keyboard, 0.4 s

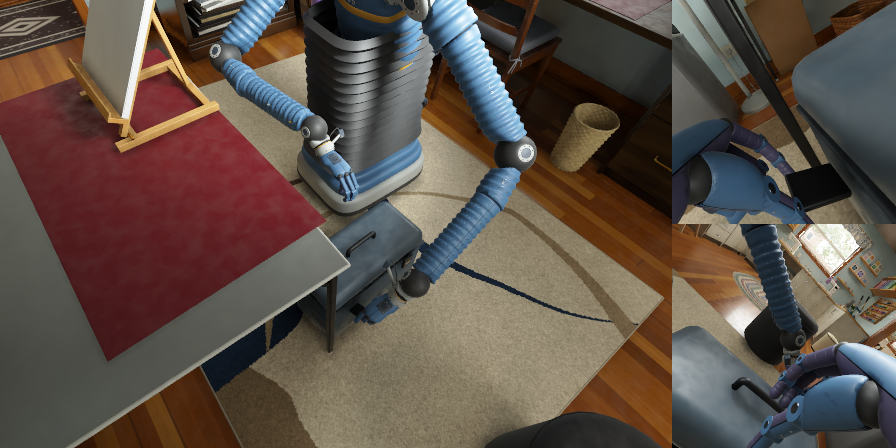R 57 1000 843, 18 95 -25, 57 -31 -76, 43, tips 15 12 144, 23 71 142, 6 71 142, -10 72 137. L 128 1222 500, -25 96 15, 74 9 66, 28, tips 9 -11 144, 16 -70 142, 6 -38 66, -9 -36 58. Camera 1462, 2 81 58, 100 -3 0

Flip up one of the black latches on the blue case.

R> d1 f2 s1 L> d9 r16 w1 i1 j1 thumb -8 34 0 index -2 -33 12 middle -1 -1 0
